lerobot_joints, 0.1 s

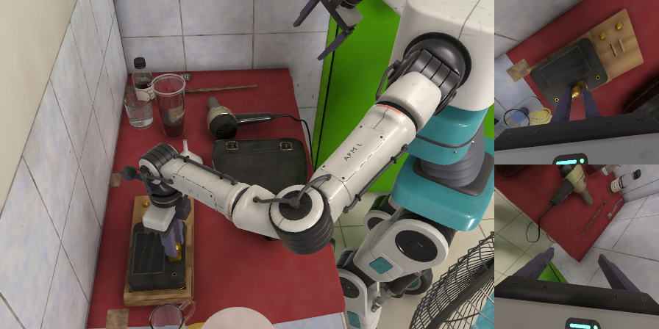R joints 30 35 -32 132 32 -107 -27, 458 -191 224, 50 4 -86, 84 -26 48, 112. L joints 23 71 -33 86 73 -80 -158, 404 517 83, 0 0 -100, 28 -96 0, 25. Torso joints 371. Base. Camera -67 960 982, 38 -59 -72, -84 -55 1
{"right_j1.pos": 29.6, "right_j2.pos": 34.8, "right_j3.pos": -31.5, "right_j4.pos": 131.9, "right_j5.pos": 32.3, "right_j6.pos": -106.8, "right_j7.pos": -26.9, "right_grip.pos": 87, "left_j1.pos": 23.1, "left_j2.pos": 71.1, "left_j3.pos": -33.3, "left_j4.pos": 85.7, "left_j5.pos": 73.2, "left_j6.pos": -80.0, "left_j7.pos": -157.6, "left_grip.pos": 19, "t1.pos": 371.3, "forward.pos": 0.0, "left.pos": 0.0, "turn_left.pos": 0.0}

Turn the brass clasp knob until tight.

{"right_j1.pos": 29.6, "right_j2.pos": 34.8, "right_j3.pos": -31.5, "right_j4.pos": 131.8, "right_j5.pos": 32.3, "right_j6.pos": -106.8, "right_j7.pos": -26.9, "right_grip.pos": 87, "left_j1.pos": 23.1, "left_j2.pos": 71.1, "left_j3.pos": -33.3, "left_j4.pos": 85.7, "left_j5.pos": 73.2, "left_j6.pos": -80.0, "left_j7.pos": -157.6, "left_grip.pos": 31, "t1.pos": 371.3, "forward.pos": 0.0, "left.pos": 0.0, "turn_left.pos": 0.0}
